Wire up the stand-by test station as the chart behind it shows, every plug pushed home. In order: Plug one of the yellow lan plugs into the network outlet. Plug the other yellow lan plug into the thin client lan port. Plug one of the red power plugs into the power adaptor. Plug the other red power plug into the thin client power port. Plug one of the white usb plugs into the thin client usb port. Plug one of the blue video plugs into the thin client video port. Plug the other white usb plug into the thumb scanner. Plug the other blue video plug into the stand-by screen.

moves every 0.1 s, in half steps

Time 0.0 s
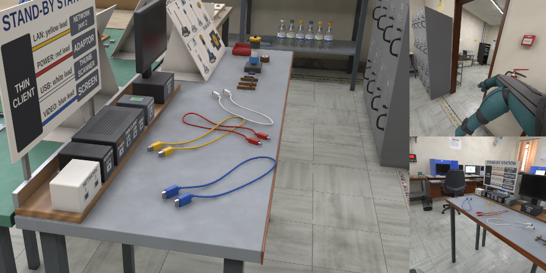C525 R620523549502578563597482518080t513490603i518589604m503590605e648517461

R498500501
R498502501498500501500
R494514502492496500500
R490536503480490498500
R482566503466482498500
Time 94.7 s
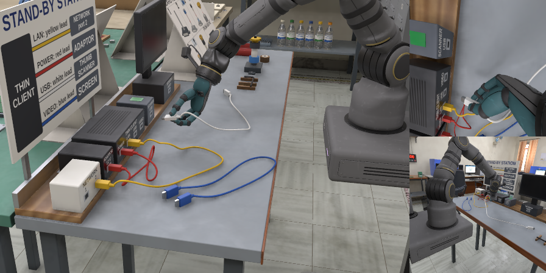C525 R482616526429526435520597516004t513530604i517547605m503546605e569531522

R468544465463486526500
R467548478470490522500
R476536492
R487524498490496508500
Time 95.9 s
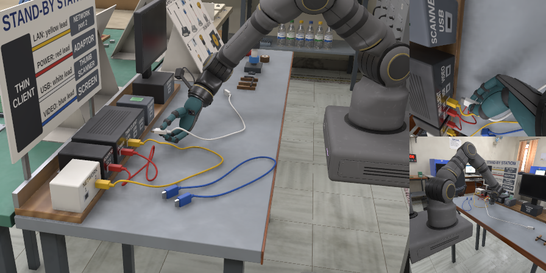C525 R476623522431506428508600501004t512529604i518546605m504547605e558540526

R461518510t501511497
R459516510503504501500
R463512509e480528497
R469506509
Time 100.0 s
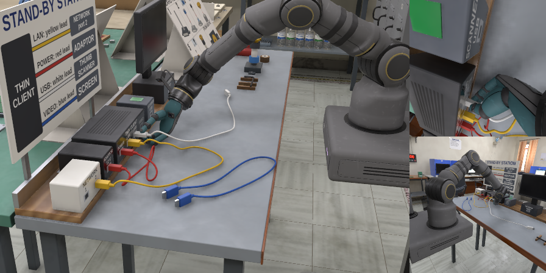C525 R464626525430507429507600502003t510531604i514546604m504547605e552549527

Rt505519492i502488495m500492496
hold
Rt505522491i502486494m500491496
Rt504525489i501485493m500490495
Rt504523490i499487494
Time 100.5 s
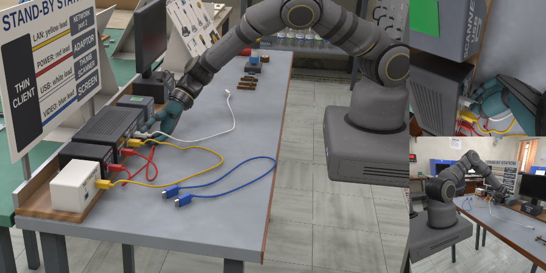C525 R464627524430507429507600502003t512530604i521545605m504547605e552548527

R501498502t503520492i496492496m499491496
Rt503522490i495490495m499491495
R501498502t502512496i499495498m500495498
R499498503t501500500i502499500m501500500
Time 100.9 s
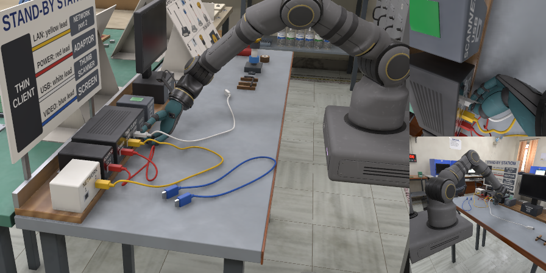C525 R464626524430507429507600502004t511530604i518546605m503547605e552548527

Rt501499500i503500500m501501500
R496496501t500498500i502501500m501502500
R496494501t500498500i501501500m501502500
R498494501t500498500i501502500m501503500
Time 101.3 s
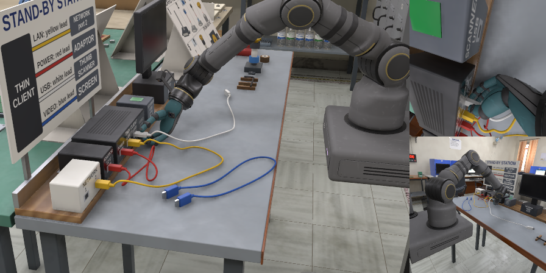C525 R464626524430507429507600503008t511528604i522548605m504550606e552548527

R507492508t501494500i500508500m500508499
R522488520i498509500m499507499
R538476529501500502500i496508500
R552458526i497502500m499502500
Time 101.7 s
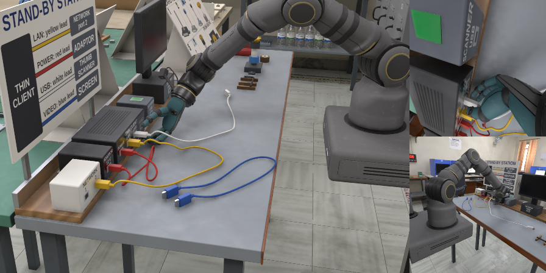C525 R466625527430507429507600503022t512523604i520557605m504557605e553546528

R555450512510496505500e545444488
R546452492524490508500i499499500m500499500
R534462475536486512500
R525472463543484514500
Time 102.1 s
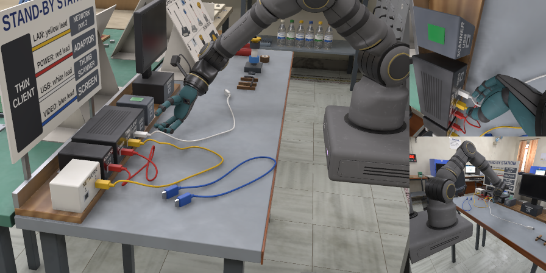C525 R474618527432511427503599512022t512522604i518557605m504557605e560538525

R520478456546482515500
R520482450546482515500
R520484448547482517500
R519486442547484517500
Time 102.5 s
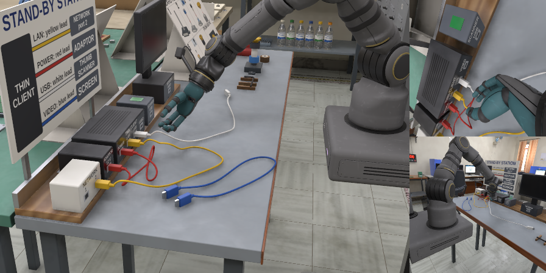C525 R477615519438524426492593536022t512522604i518557605m504556605e568532520

R519488440547484517500
R519490436548484517500
R520492433548482517500
R521492429548482517500
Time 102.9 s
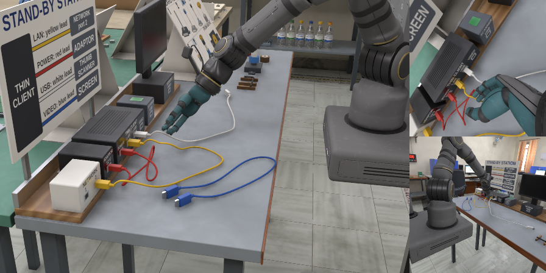C525 R480614510441537428480580557022t512522604i518557605m504556605e576528516

R520494427547482517500
R520496427547484517500
R521500429547484517500
R520502431547484517500
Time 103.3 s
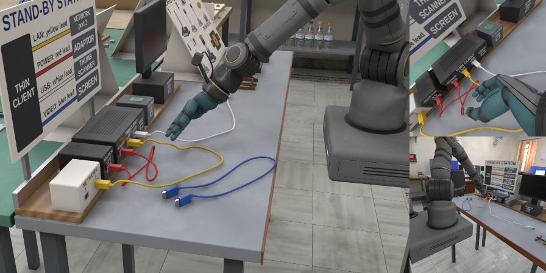C525 R484614499444550434468561573022t512522604i518557605m504556605e582527510

R517502436547482517500
R516500439547482517500
R515500441547482517500
R516502443547484519500
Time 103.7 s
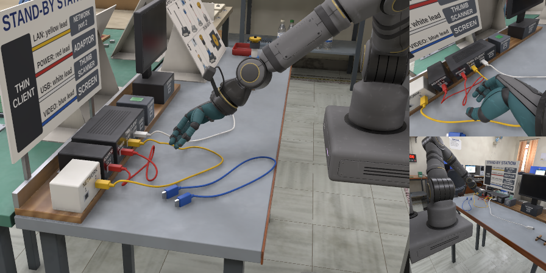C525 R487615489445561443456538582022t512522604i518557605m504556605e591535494

R515504448547484519500
R514508450547484519500
R511514454547482519500
R508522457547482519500
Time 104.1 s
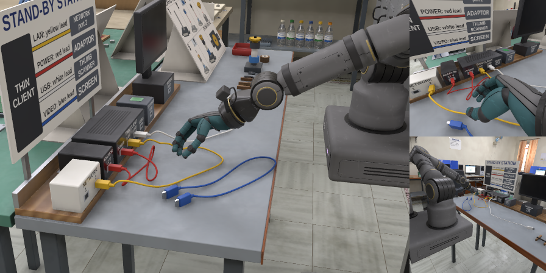C525 R489617481444569454446512584022t512522604i518557605m504556605e602551479

R504530463544484516500
R499540467537486514500
R496538476527490509500
R495528487
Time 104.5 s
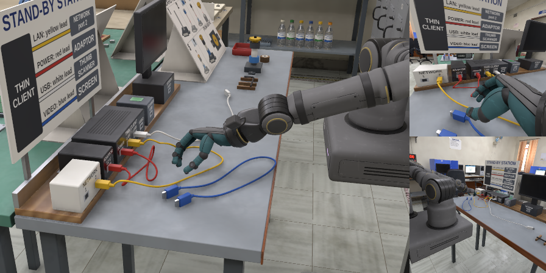C525 R489622476441573465440489579022t512522604i518557605m504556605e608568472

hold
hold
hold
hold
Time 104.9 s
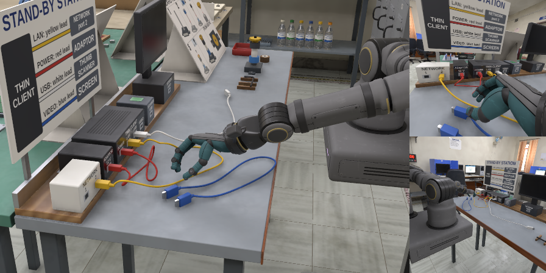C525 R489624475441573466439486578022t512522604i518557605m504556605e609571471

R488512491502494499500
R478524480502490499500
R475536477502490499500
R478538480
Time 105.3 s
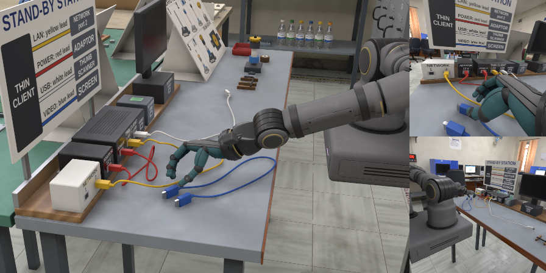C525 R486628472442574465436486575022t512522604i518557605m504556605e606571471

R487538488500496500500
R491532493
R495522498
R497512499
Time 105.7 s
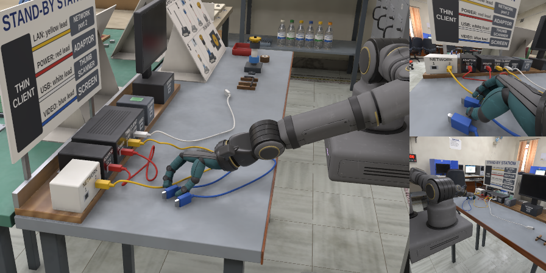C525 R485633471443574464435486575022t512522604i518557605m504556605e603575471

hold
hold
hold
hold
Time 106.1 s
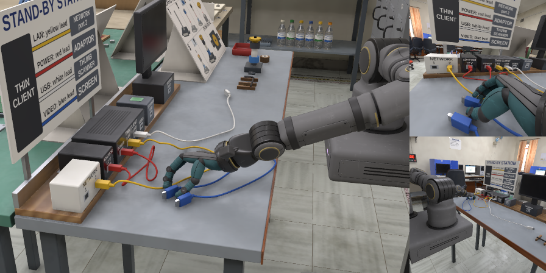C525 R485633471443574464435486575022t512522604i518557605m504557605e603576471

Rt500504500i500495500m500495500
hold
Rt500504500i500495500
Rt500504500i500495500m499495500
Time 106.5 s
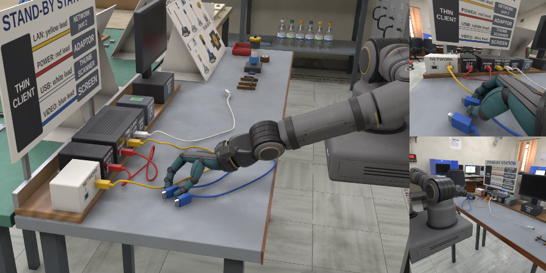C525 R485633471443574464435486575014t513526604i518552605m504554605e603576471

Ri500495500m499495500
Rt500504500i500495500m500494500
Rt500500501i500496500m500493499
Rt500499500i500500499m500493499
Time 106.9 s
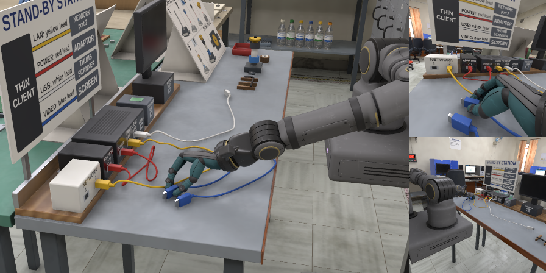C525 R485632471442574464435485575009t512527605i518548606m504550606e603576471

Rm500493499
Rt500503499i500498499m500498499
Rt501510498i499493499m500497498
Rt502517495i499489497m500495497
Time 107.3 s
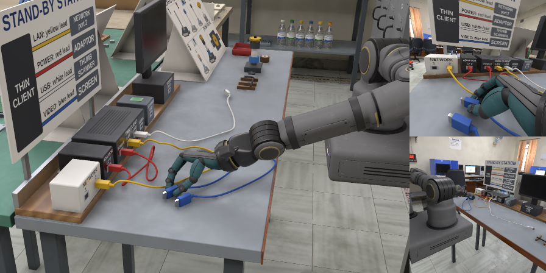C525 R485632471443574464435485575007t513528605i518548606m504549606e603576471

Rt502519493i499487495m500493496
hold
R499492503m500493497
R499474504i498487495
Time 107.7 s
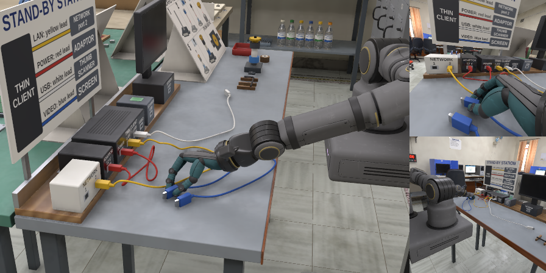C525 R485632471443574464435486574006t513529604i518547606m504548605e603575471

R498450513495502498500
R498432524486506497500t501512496i499490496m500495498
R496428536474512492500
R495434544464518489500m500496499
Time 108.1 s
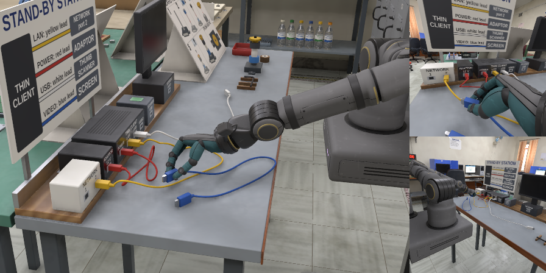C525 R485623474443572460437493578006t512528605i518547605m503548605e602566473

R495444551457520488500t501513496
R495452557455522487500
R496460561453522487500
R496468565452522485500
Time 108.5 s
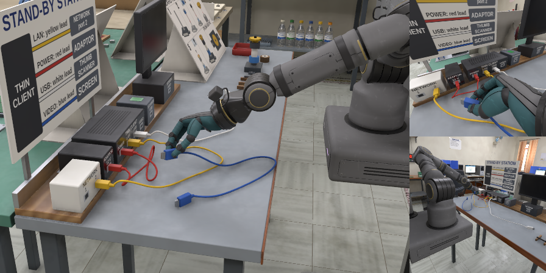C525 R484615482443565450447517583006t512528605i518546605m503548606e597548481

R495476570452522485500
R494480572452522485500
R494486577454522485500
R494490579455522487500t502516495
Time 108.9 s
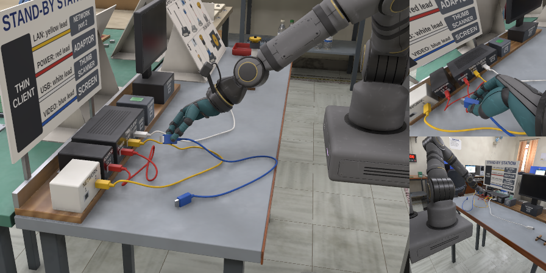C525 R483612493441556442460541582006t512528605i518546605m503548606e588534496

R495494580455522487500t502514496
R495494585453522487500
R495494585453522487500t502515495i499490496
R494494583453522487500t503517494i499489496m501495498e475480601
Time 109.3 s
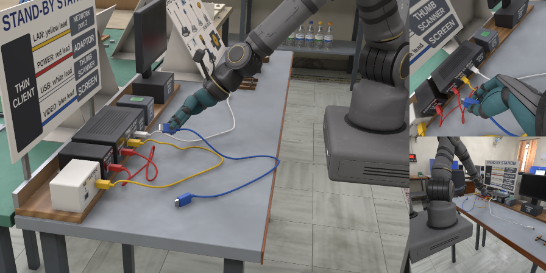C525 R482612505437546437473563573006t512528605i518546605m503548606e581525517

R495498580453522487500t503519493i499488495m501494497e481492566
R496504576453522487500t503516494i499489495m500495497
R496508572453522487500t502513495i499491496m500496498
R497512567453522487500
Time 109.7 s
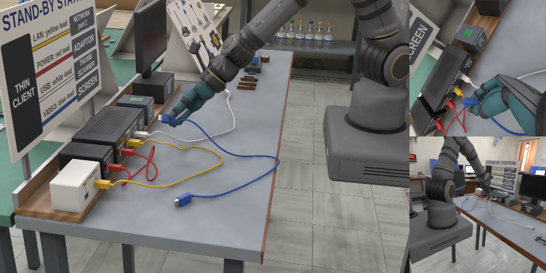C525 R481612516432534435486581557006t512528604i518546605m504548605e578524526

R497514563453522487500
R496514559452522485500t502514496
R496518554452522485500
R495520551452522485500
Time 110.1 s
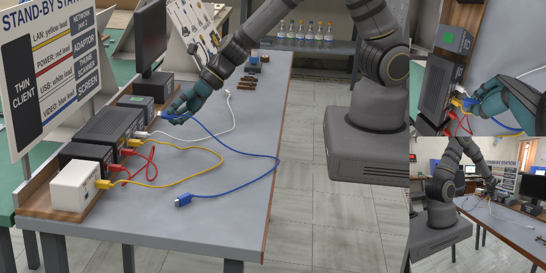C525 R480614525427523436498594535006t512528605i518546605m504548605e574526529

R494526547453522487500
R490530542453522487500
R485538535457520488500
R480542528464518489500
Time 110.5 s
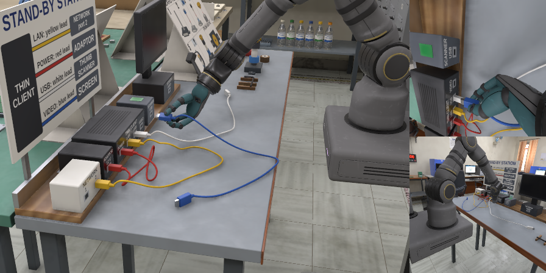C525 R478619531421513440508599511006t512528605i518546605m504548606e567530533

R482540521474512492500t503515495i499490496
R488526513483508495500t503514496i499491497m500497499
hold
R497504503i499491496
